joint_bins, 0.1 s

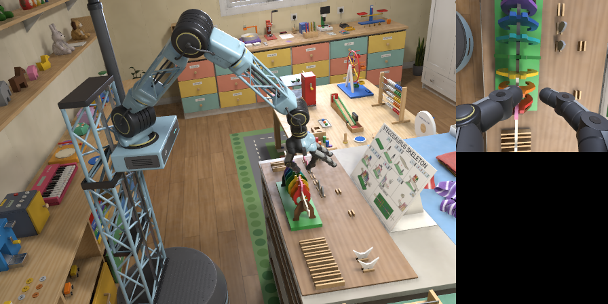R joints 31 44 29 105 -12 34 -8, 727 -48 235, 7 22 -97, 99 13 10, 21, tips 0 -25 176, 30 121 160, 0 20 178, -30 117 163. Torso joints 619. Camera 611 -1371 1071, -12 87 -48, 99 7 -12

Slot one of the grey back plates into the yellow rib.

121 135 126 119 128 131 131 33 128 128 128 128 128 128 128 128 128 128 129 127 128
